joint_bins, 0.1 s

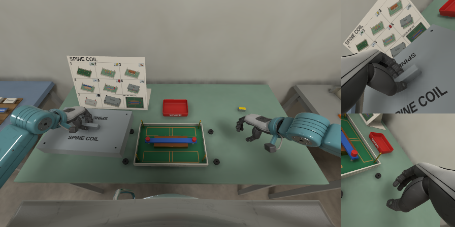R joints 19 77 -45 126 39 -45 39, 372 -305 163, 0 -1 -100, 94 33 -1, 34, tips 15 22 125, 24 71 125, 7 71 125. L joints -1 47 -3 115 35 -67 21, 420 368 153, 0 0 -100, -100 1 1, 12, tips 15 -33 124, 25 -60 126, 7 -61 125. Torso joints 459. Base. Head 0 53. Camera 101 1 667, 60 0 -80, 0 -100 0

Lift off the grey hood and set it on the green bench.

128 128 128 128 128 128 128 93 128 128 128 128 128 128 128 128 128 126 128 128 115 132 140 119 1 128 128 128 128 128 128 128 128 128 128 128 128 128 128 128
